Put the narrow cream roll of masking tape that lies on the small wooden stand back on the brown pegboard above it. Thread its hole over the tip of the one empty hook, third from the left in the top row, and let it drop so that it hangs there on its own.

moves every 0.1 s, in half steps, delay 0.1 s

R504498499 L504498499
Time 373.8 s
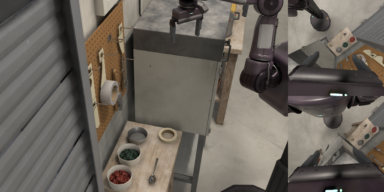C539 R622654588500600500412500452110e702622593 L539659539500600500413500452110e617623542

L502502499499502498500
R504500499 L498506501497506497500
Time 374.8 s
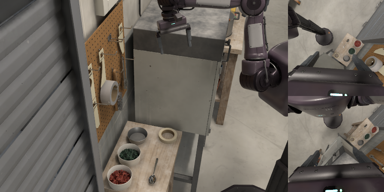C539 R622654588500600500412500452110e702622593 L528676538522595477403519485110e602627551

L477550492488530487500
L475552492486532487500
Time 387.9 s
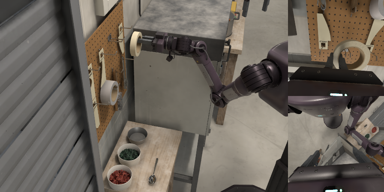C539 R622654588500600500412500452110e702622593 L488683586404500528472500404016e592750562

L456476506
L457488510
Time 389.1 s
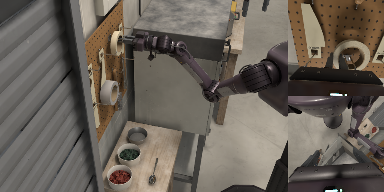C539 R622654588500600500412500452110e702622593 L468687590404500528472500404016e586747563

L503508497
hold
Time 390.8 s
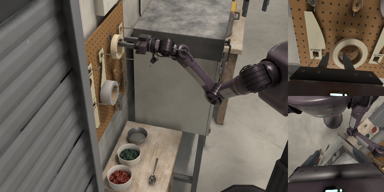C539 R622654588500600500412500452110e702622593 L473689588404500528472500404044e590750561

L564496483
L573498478e542518495
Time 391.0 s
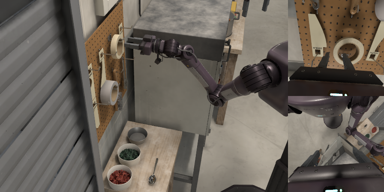C539 R622654588500600500412500452110e702622593 L480689586404500528472500404044e593752560

L577498477
L570498481
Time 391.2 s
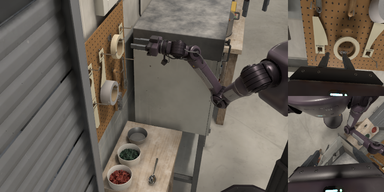C539 R622654588500600500412500452110e702622593 L488689584404500528472500404044e599754560

L552498486
L533498491
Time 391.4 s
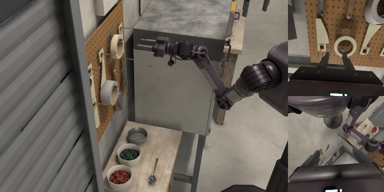C539 R622654588500600500412500452110e702622593 L495689582404500528472500404044e602755559

hold
L504498499
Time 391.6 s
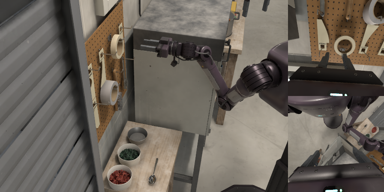C539 R622654588500600500412500452110e702622593 L496689582404500528472500404044e603755559

hold
hold
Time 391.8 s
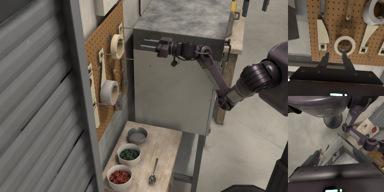C539 R621654589500600500412500452110e702622593 L495690582404501528472500404044e603755559

hold
hold
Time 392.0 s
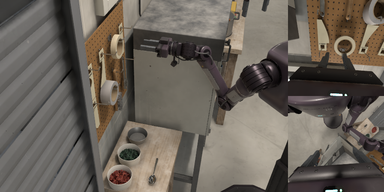C539 R622654588500600500412500452110e702622593 L495689582404501528472500404044e603755559

hold
hold
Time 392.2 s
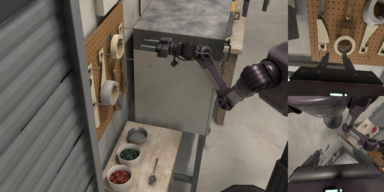C539 R622654588500600500412500452110e702622593 L496689582404500528472500404044e603755559

hold
hold
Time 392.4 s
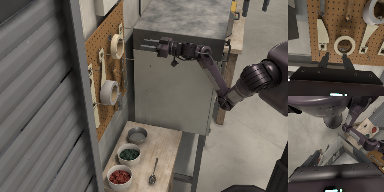C539 R622654588500600500412500452110e702622593 L495689582404500528472500404044e603755559

hold
hold
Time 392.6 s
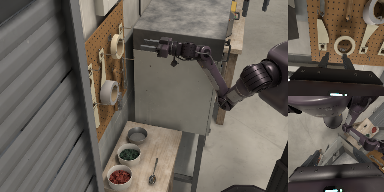C539 R622654588500600500412500452110e702622593 L495689582404500528472500404044e603755559

hold
hold
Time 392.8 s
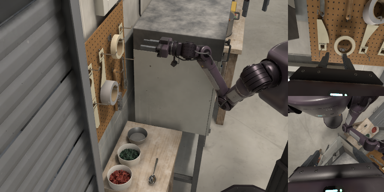C539 R622654588500600500412500452110e702622593 L495689582404500528472500404044e603755559

done
